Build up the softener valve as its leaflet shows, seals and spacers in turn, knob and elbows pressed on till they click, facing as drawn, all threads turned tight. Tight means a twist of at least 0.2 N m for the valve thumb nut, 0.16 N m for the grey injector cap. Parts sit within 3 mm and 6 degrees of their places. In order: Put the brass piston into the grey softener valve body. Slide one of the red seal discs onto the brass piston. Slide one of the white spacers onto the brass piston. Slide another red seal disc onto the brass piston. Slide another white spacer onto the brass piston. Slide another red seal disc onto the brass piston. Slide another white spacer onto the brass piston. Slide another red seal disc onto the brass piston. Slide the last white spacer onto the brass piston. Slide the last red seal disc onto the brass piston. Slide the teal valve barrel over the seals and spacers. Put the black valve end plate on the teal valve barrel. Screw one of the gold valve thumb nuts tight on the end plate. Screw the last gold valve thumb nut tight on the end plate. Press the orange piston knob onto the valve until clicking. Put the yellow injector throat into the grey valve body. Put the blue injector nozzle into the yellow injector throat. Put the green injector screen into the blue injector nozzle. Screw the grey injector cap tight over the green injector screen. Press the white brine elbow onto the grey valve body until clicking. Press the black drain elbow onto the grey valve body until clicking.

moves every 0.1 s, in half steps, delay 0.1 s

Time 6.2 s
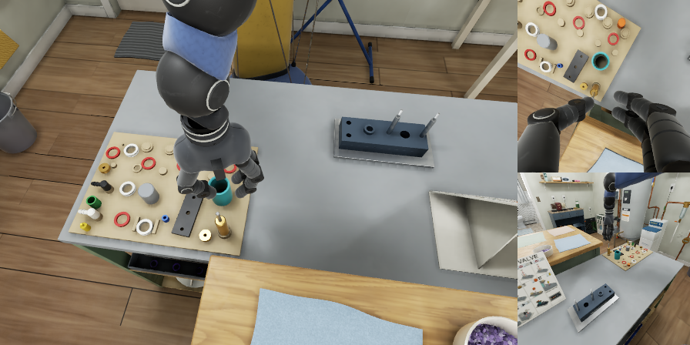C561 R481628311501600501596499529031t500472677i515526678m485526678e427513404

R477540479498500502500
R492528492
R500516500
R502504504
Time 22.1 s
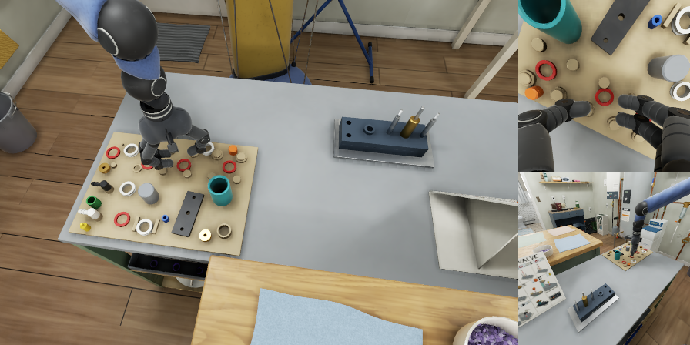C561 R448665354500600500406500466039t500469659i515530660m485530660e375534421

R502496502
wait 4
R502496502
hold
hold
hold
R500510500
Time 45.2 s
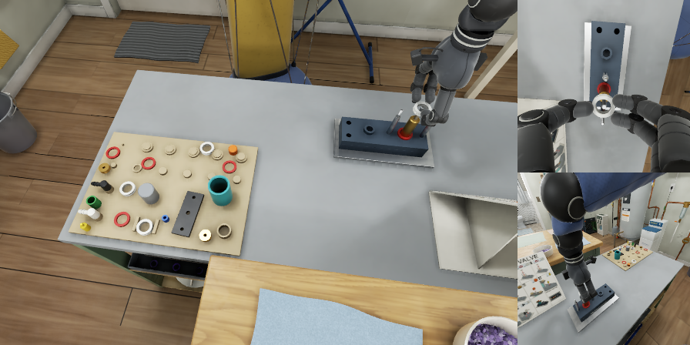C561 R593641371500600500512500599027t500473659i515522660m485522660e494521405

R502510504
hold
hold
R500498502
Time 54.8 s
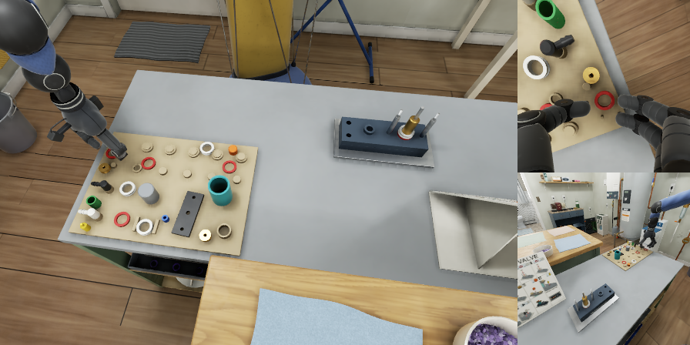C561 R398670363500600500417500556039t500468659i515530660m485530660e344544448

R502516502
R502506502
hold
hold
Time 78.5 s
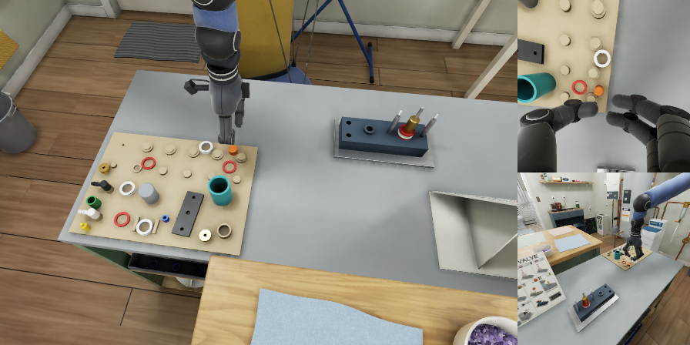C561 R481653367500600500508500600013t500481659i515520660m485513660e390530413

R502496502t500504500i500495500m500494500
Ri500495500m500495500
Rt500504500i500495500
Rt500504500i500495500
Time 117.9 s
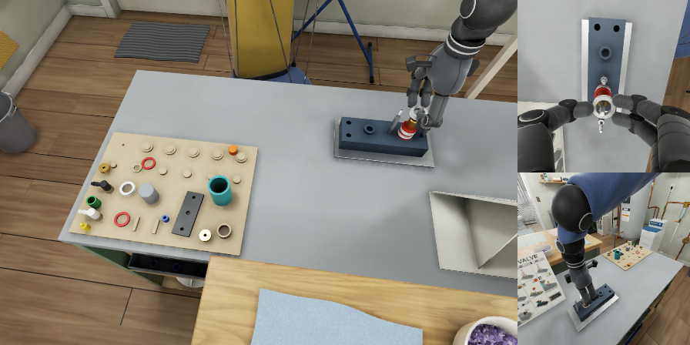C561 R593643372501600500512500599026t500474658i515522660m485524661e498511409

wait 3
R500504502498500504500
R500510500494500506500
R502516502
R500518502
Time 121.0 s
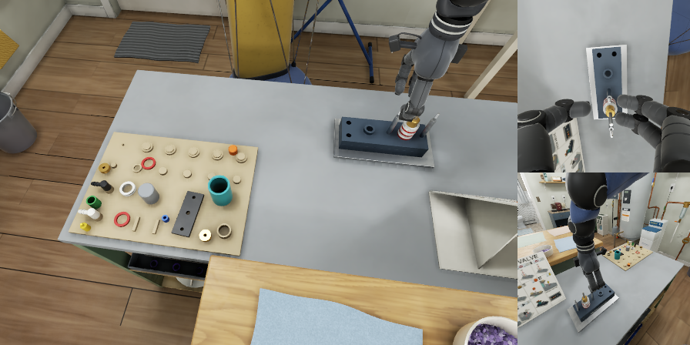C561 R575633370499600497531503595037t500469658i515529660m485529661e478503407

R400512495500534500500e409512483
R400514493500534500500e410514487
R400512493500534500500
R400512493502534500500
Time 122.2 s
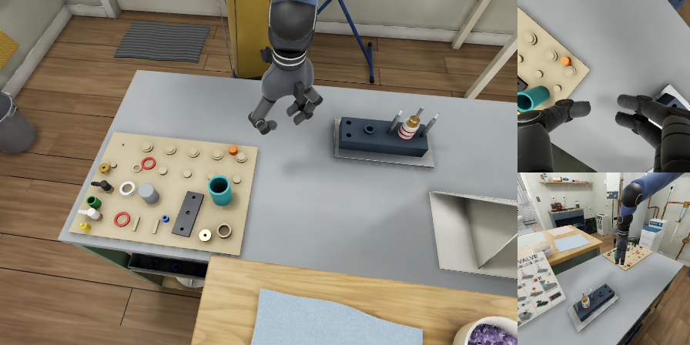C561 R507643363500600498589501545037t500469658i515529660m485529661e415512407

R400512493500532500500e417522523
R400512493500532500500e421522525
R400512493500534500500e423522527
R400512493500534500500e423528529
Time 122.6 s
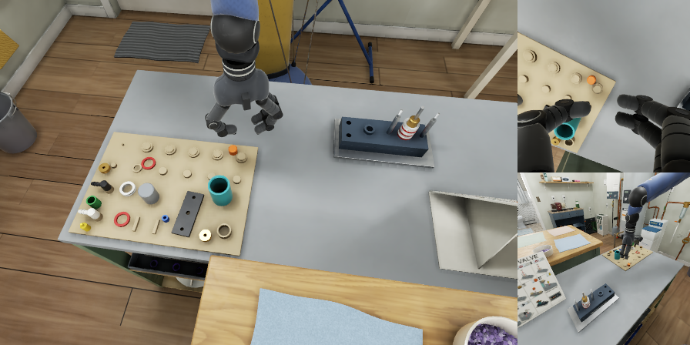C561 R485647361500600499598500521037t500469658i515529660m485529661e397516413

R400512493500534500500e417552529
R400514493500534500500e421554531
R398514493500534500500
R400510493500532502500
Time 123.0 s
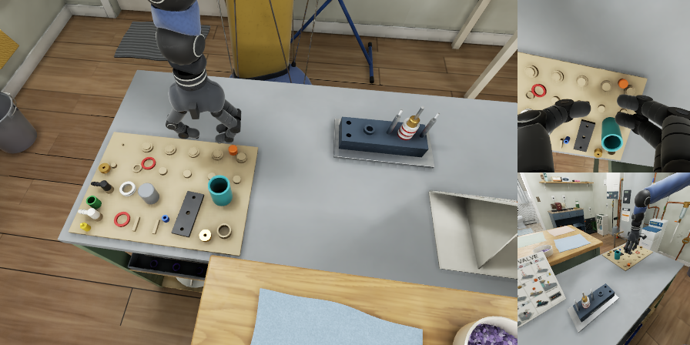C561 R462650359501600499600499495037t500469658i515529660m485529661e378524421

R402510493500532502500
R402512493500534500500e443522538
R402514493500534500500e447520538
R410520495500530502500e459524529
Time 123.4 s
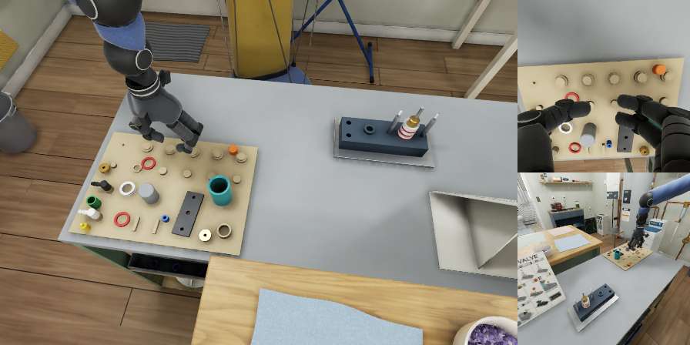C561 R440653356501600500595499470037t500469658i515529660m485529661e365529429

R424530496500524502500e467526523
R448534498500518500500e480524513
R470536499500510500500
R486528500498504502500
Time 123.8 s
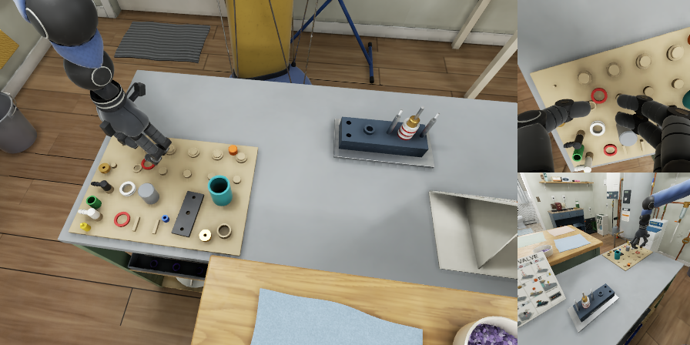C561 R425661355501600500589499454037t500469658i515529660m485529661e360534433

R496516502498502502500
hold
hold
hold
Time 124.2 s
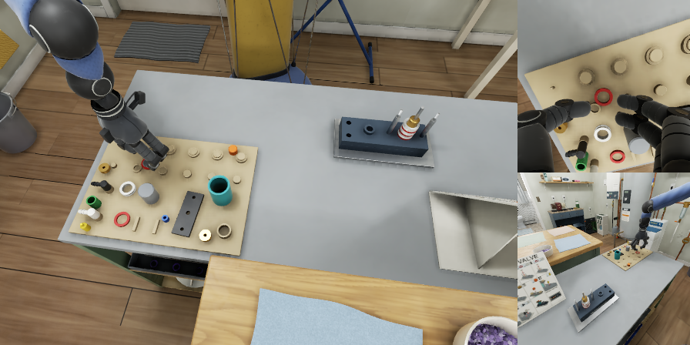C561 R424664355500600500588500453037t500469658i515529660m485529661e360535433

hold
hold
R500510504500502500500e498522498
R500524506500504500500e498538496
R500534504500504500500e498538496
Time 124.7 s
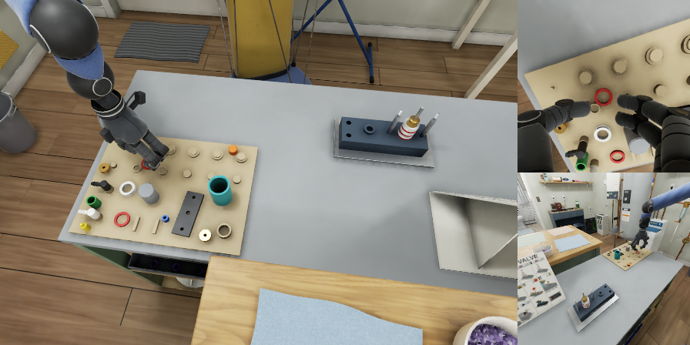C561 R424666355500600500588500452037t500469658i515529660m485529661e359538432

R502534502e506526492
R502528504
R502516504
R500506502
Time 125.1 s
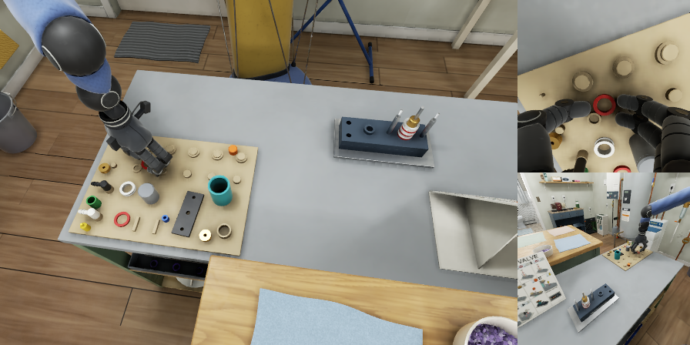C561 R424674355500600500587500451037t500469658i515529660m485529661e360542432

R500500502
hold
hold
Rt500506501i500495500m500495500
hold
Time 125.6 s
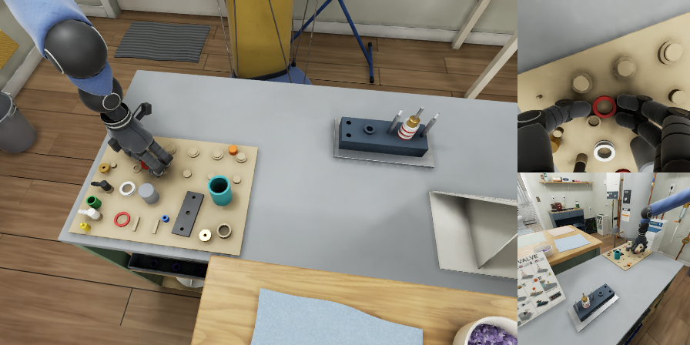C561 R424674355500600500587499451037t500469658i515529660m485529660e360542432

Rt500505500i500495500m500495500
Rt500503500i500495500m500495500
Rt500497500i500499500m500499500
Rt500499499i500498499m500498499
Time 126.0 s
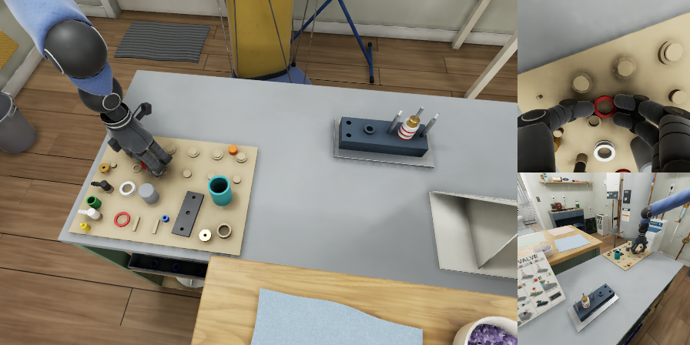C561 R424674355500600500587499451028t500474659i515524661m485524661e360542432

Rt500501498i500498498m500498498
Rt500503499i500497499m500497499
R502494502i500497499m500497499
R502488502t500504499
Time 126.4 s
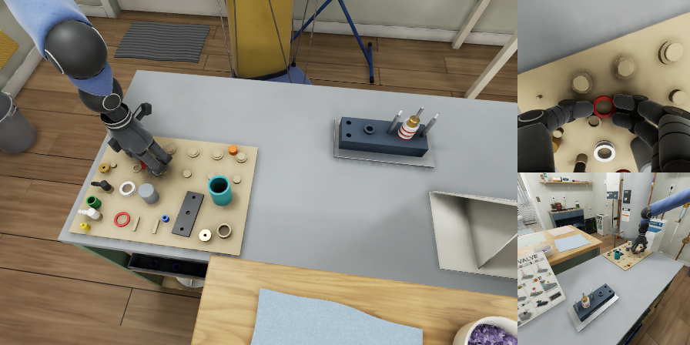C561 R424674355500600500587500451027t500473658i515523660m485523660e360542432

R502476502i500496499m500496499
R502462502t500505498i500495499m500496499
R512450504500498500500
R528440505500492500500i500495498e508476496
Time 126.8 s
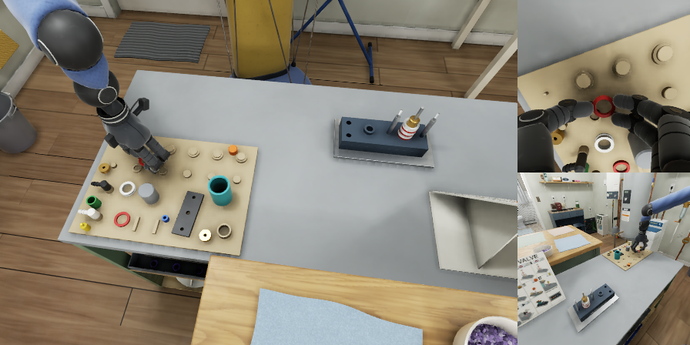C561 R424667355501600499588499452027t500473659i515523661m485523660e359540433

R550442506500484500500e523470483
R574452508500476502500
R592464509500470502500
R600470509500466500500
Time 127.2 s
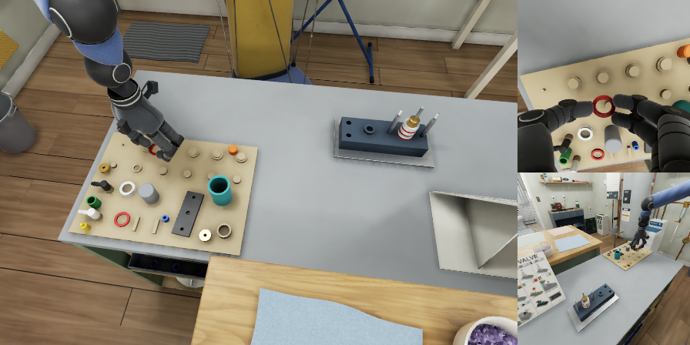C561 R439657357500600499594500467027t500473659i515523660m485523660e366534428

R602476511502466500500e557482458
R604476511502466500500e565480456
R606474511500466500500e567480458
R606476511500466500500e567484460
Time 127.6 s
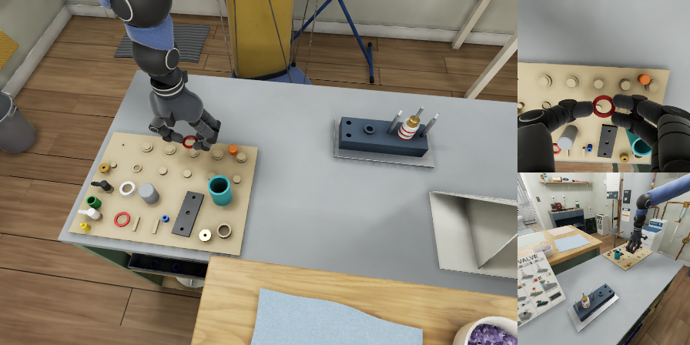C561 R462652359500600499600500493027t500473659i515523660m485523660e379529419

R604476511500466498500e569484462
R602478511500466498500e571486464
R604476511500466500500e573486466
R604476513500466500500e577484467
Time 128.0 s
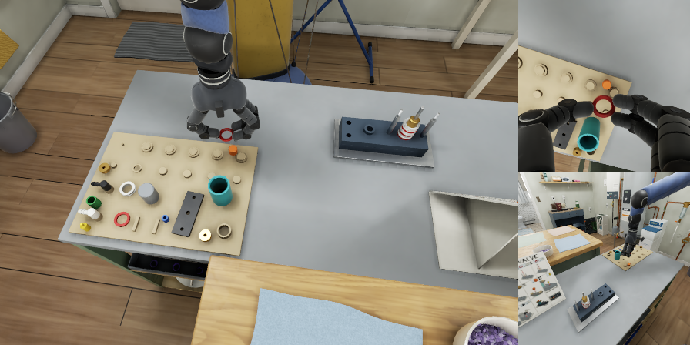C561 R485648361500600499598500519027t500473659i515523660m485523660e396524411

R606476511500466498500e579484469
R604476511500466498500
R604478511500466500500
R604478511500466500500
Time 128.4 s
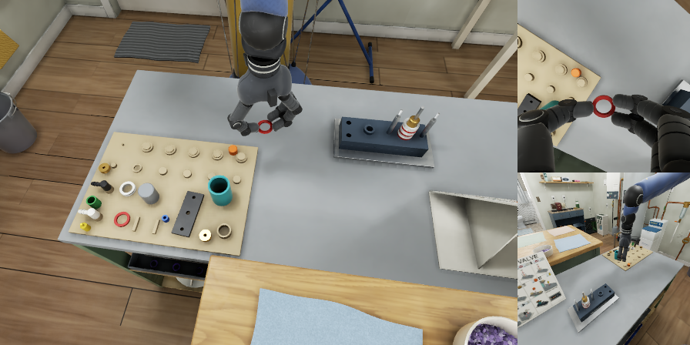C561 R508643363500600500590500544027t500473659i515523660m485523660e414520405

R604476511500466500500e589482481
R602476511498466500500e590480485
R604474511498466498500e590486487
R604476511500466498500e590490489
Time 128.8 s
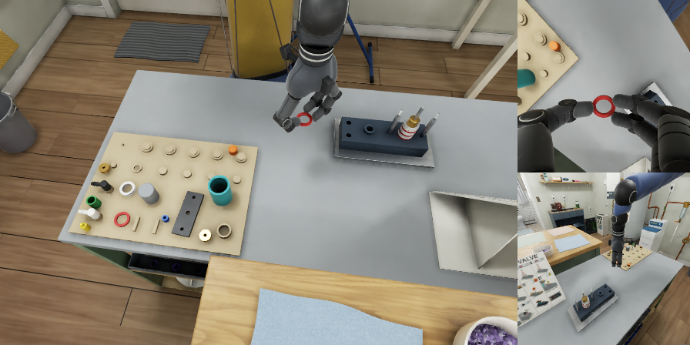C561 R530639365500600499575500566027t500473659i515523660m485523660e434516402

R604476511500466500500e594488493
R604478511498466500500e596488497
R604476511498466500500e596492499
R602476511500466498500e596490503
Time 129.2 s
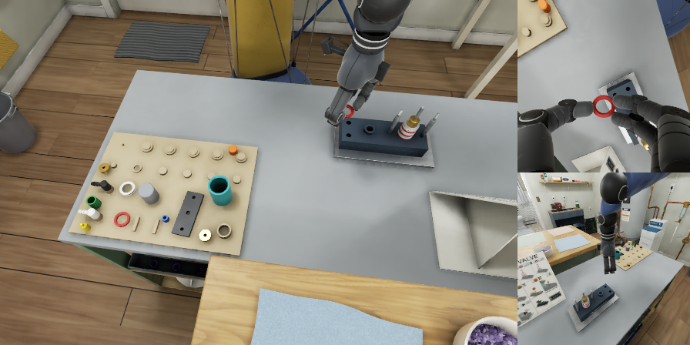C561 R553634367500600500555500583027t500473659i515522660m485523660e456512401

R602476511500466498500
R604476511498464500500
R604480513498466500500
R602484511498468498500
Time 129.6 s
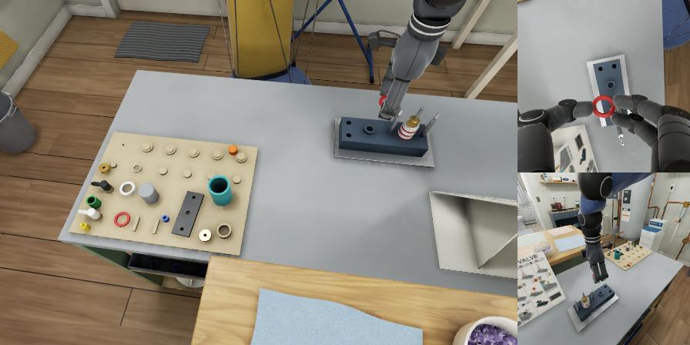C561 R576630370500600500531500595027t500473659i515522660m485523660e477509404

R588494509498470498500
R570510508498476500500e579510515
R548530506500484500500e560520510
R526544505
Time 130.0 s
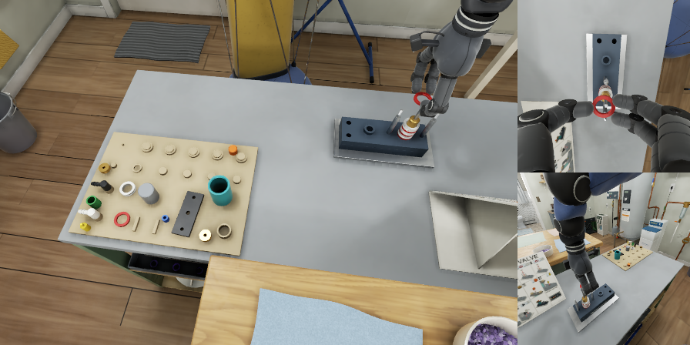C561 R592633371500600500513500599027t500473659i515522660m485523660e494511408

R510548502498498498500
R502544502
R500534504
R502522504
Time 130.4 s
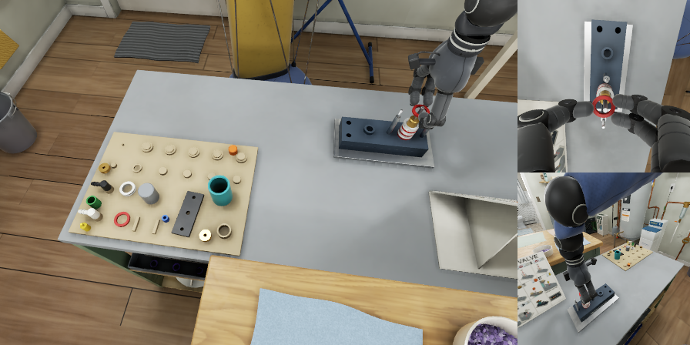C561 R593643371501600500512500599027t500473659i515522660m485523660e495517407

R502512504
hold
hold
hold
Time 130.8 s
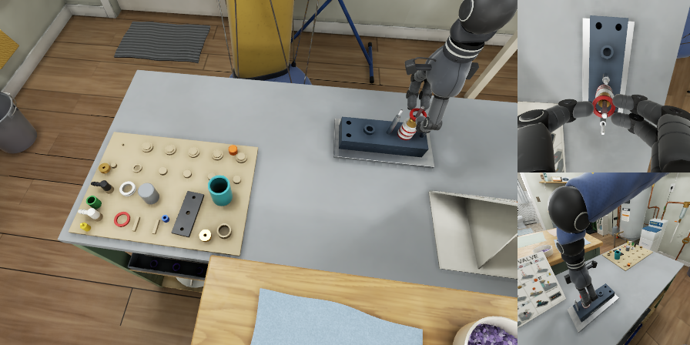C561 R593644371501600499512501599027t500473659i515522660m485523660e495518406

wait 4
R502506504498500502500
R502514506
R502516506498500502500
R500514504
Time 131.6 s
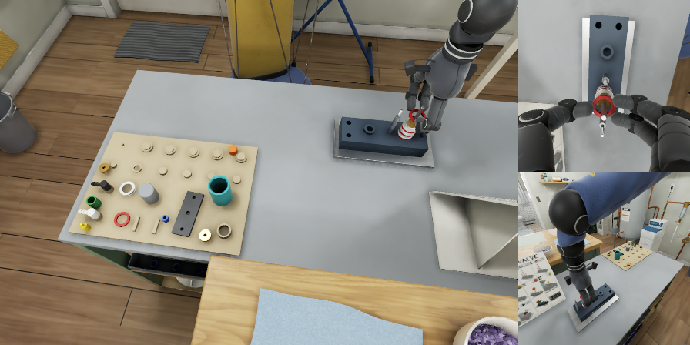C561 R593647372500600499512501599027t500473659i515522660m485523660e497520406

R500516502
R500518502
R502516502
R502512502
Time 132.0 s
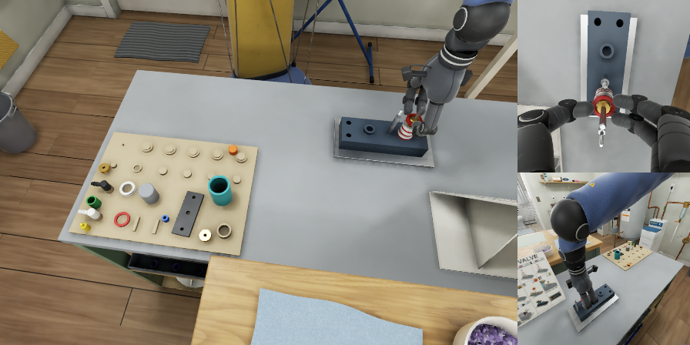C561 R593651372500600498512502599027t500473659i515522660m485523660e497523406

R500506502
hold
hold
hold
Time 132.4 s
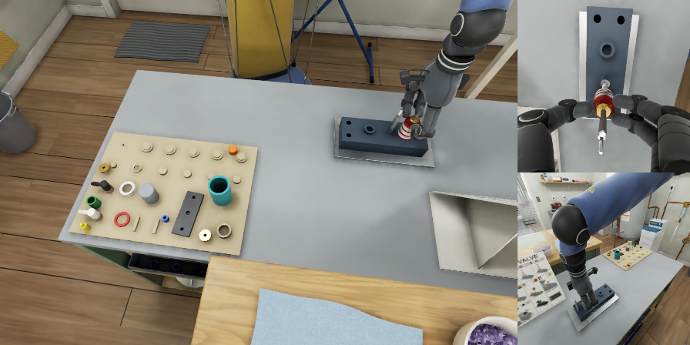C561 R593652372500600498512502599027t500473659i515522660m485523660e497523406

Rt500503499i500498499m500498499
Rt500499500i500499500m500499500
R502498504500498500500t500498500i500502500m500502500
Rt500497500i500503500m500503500
R500488502t500495500i500508500m500507500
R500476502m500506500
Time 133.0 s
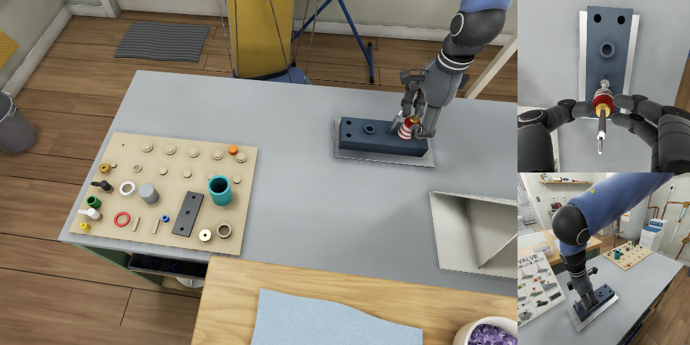C561 R593652372500600498511502599031t500471659i515524660m485525660e497523406

R500458502t500498500
R496442502e498466508
R484430499
R466428497
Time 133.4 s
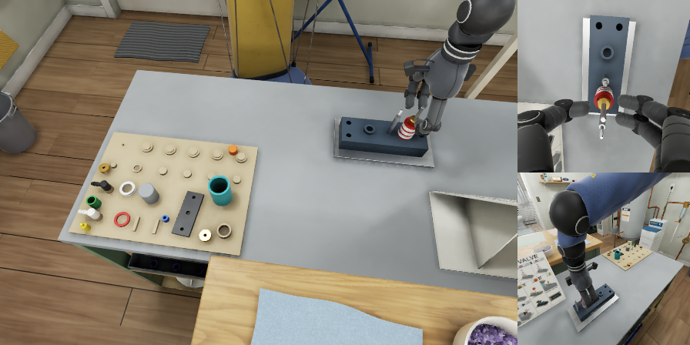C561 R592642372500600498512502599039t500468659i515530661m485530660e494515407

R442446492
R420468487
R405490483
R397506481e418496487
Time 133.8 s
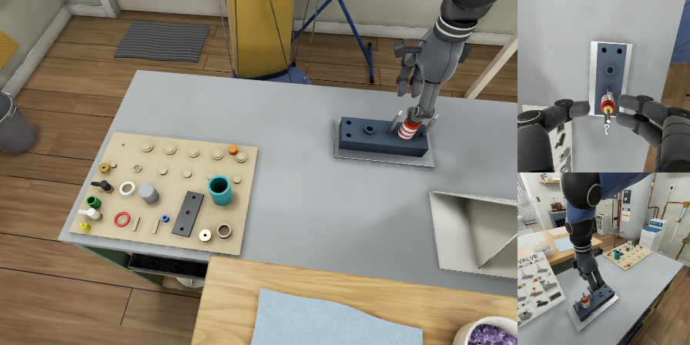C561 R578633369500600498512502599039t500468659i515530661m485530660e477509405

R395512483e418496491
R395510483
R395510483
R395510483
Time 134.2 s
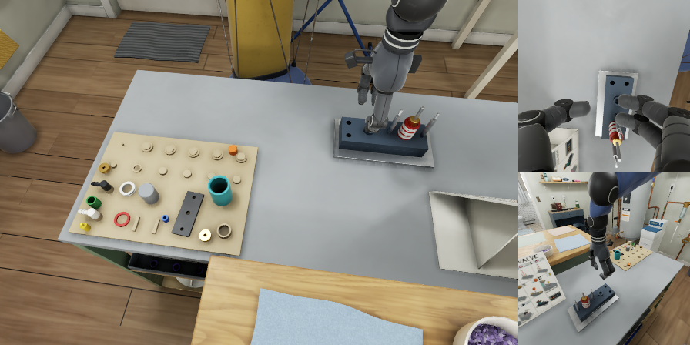C561 R554636364500600498511502599039t500468659i515530661m485530660e457508403

R395512483e418504501
R395514481e424506502
R397512483e422508505
R397510483502500500500e422510507
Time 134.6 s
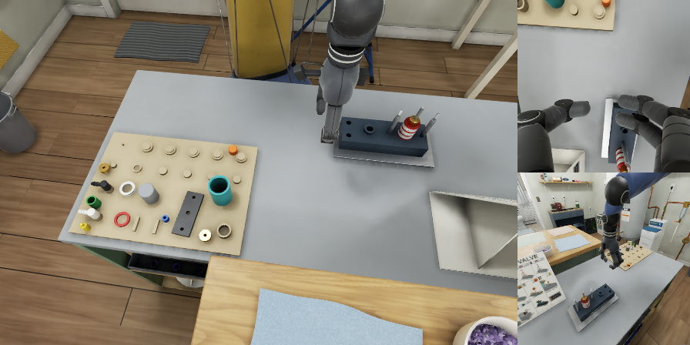C561 R531639359500600498511502599039t500468659i515530661m485530660e438508404

R397510483e412526507
R395510481e408542507
R393512481
R395512481
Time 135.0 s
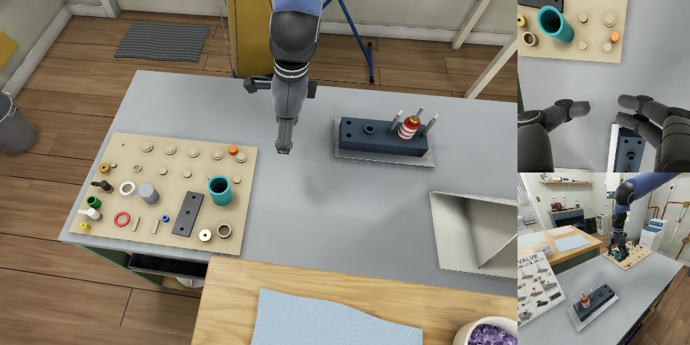C561 R508642354501600499511501599039t500468659i515530661m485530660e417514406

R395512483
R397510483e427528518
R395510483e421540521
R393512483e429534522
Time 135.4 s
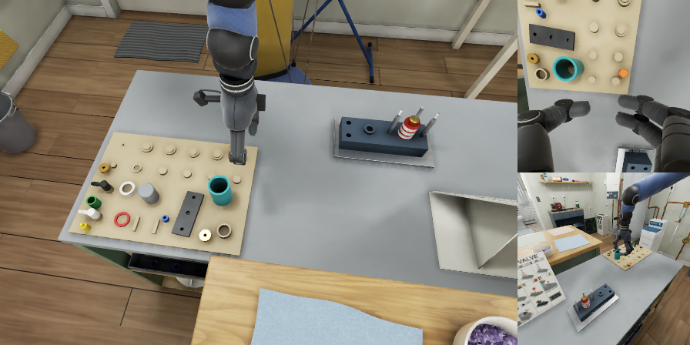C561 R485645350501600499511501599039t500468659i515530661m485530660e400519411

R395512481e439520524
R397510481e445516524
R397510481e449516524
R395510483e449518526
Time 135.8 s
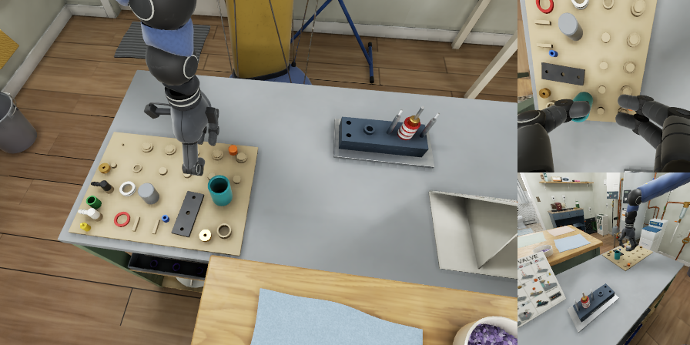C561 R461648345501600499511501599039t500468659i515530661m485530660e386522417

R395510481e443540526
R395510483500502500500
R395512483
R397512483500500502500
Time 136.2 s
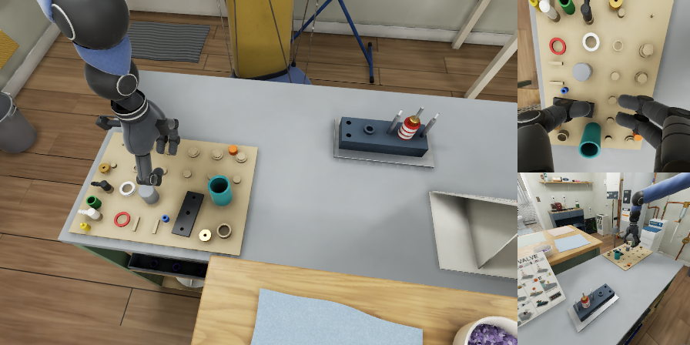C561 R438651340501600499512500599039t500468659i515530661m485530660e373528423

R407518485
R420526487
R442534490
R464536495e492538500
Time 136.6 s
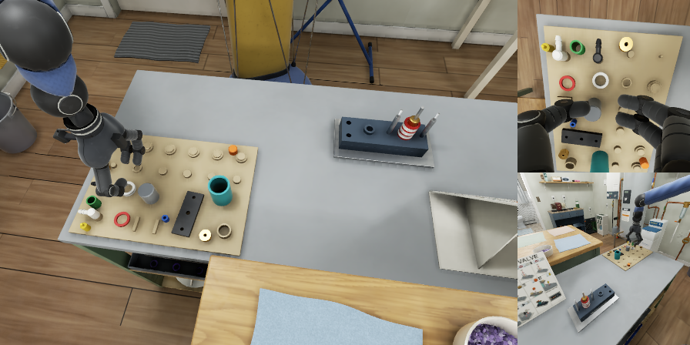C561 R418657336501600500512500599039t500468659i515530661m485530660e368533426

R486528498e498536496
R496518502e500524496
hold
R502498502
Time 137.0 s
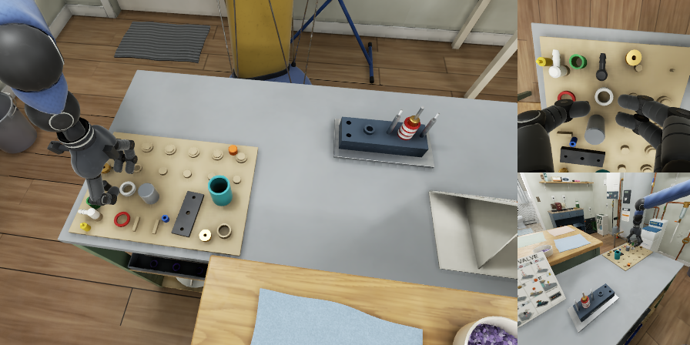C561 R414663335500600500512500599039t500468659i515530661m485530660e367537426

hold
hold
hold
R500510504
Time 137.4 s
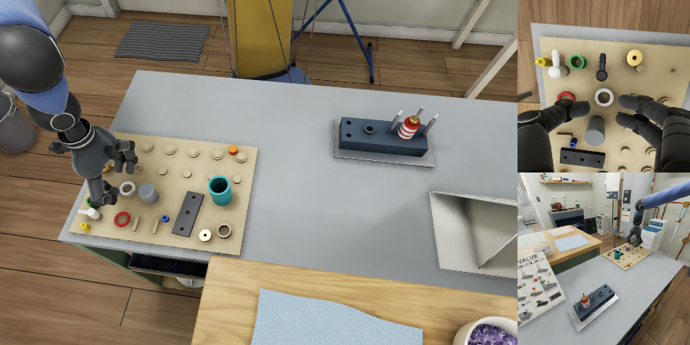C561 R415663335500600500512500599039t500468659i515530661m485530660e367537426

R500522504
R500532502
R502534502
R502528504
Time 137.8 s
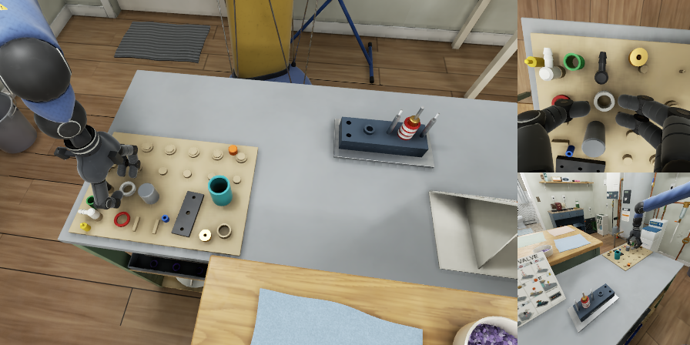C561 R415670335500600500512500599039t500468659i515530661m485530660e368541425

R500516502
R500504502
hold
hold
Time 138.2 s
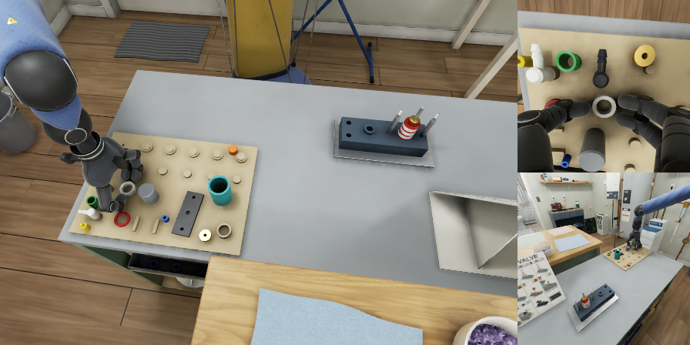C561 R415673335500600500512500599039t500468659i515530661m485530660e368542425

Rt500508500i500494500m500495500
hold
Rm500495500
Ri500494500m500495500
Rt500496500i500499500m500495500
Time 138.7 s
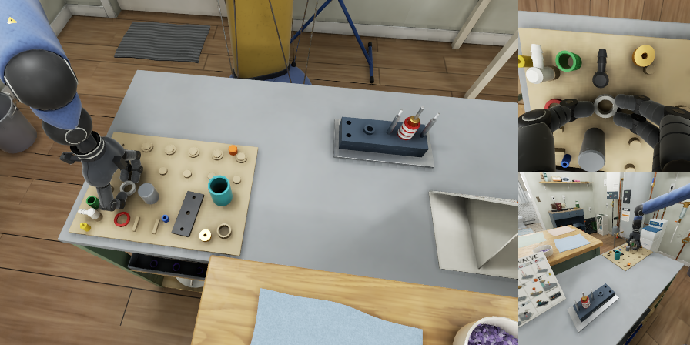C561 R415673335500600500512500599028t500475659i515525661m485525660e368542425

Rt500498499i500498499m500499499
Rt500501498i500498498m500499498
hold
R502494502t500503499i500497499m500498499
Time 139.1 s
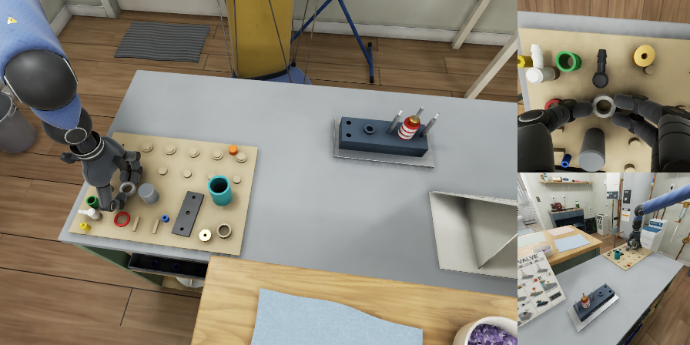C561 R414673335500600500512500599027t500473658i515523660m485523660e368542425

R502488502m500497500
R502476504t500503499
R500462504
R502446502t500504499i500496499m500497499
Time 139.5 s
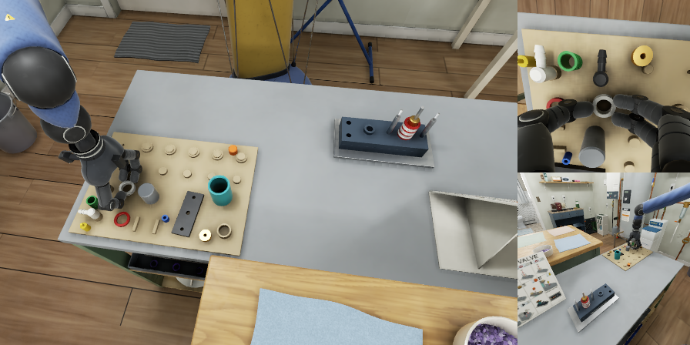C561 R414670336500600500512500599027t500473658i515523660m485523660e367540426

R506432502e500472504
R518428505e506470500
R534430509m500496498e512472496
R558442512t500505498
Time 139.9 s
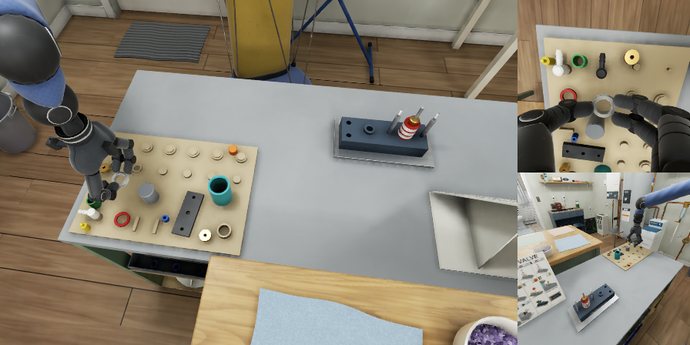C561 R417656336501600499512501599027t500474659i515523660m485523660e366533427

R581458515i500495498m500495498
R595472521
R601478521
R603482521e545492469
